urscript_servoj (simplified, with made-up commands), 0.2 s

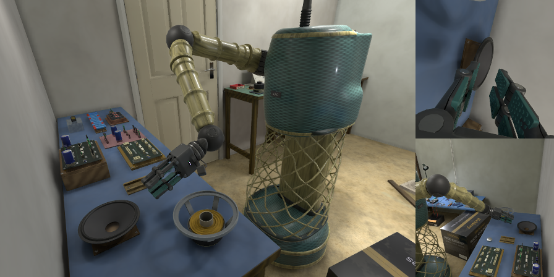R joints 108 3 50 96 25 65 -141, 890 171 88, 93 10 -35, 36 -4 93, 29. Torso joints 600. Camera 1029 689 463, -49 -77 -42, -84 55 -4
servoj([1.8784, 0.0499, 0.8706, 1.6677, 0.4358, 1.1325, -2.4628])
rq_move(190)
set_torso([0.600])

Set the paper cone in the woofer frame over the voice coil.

servoj([1.8530, 0.0541, 0.8055, 1.6712, 0.2657, 1.1411, -2.4147])
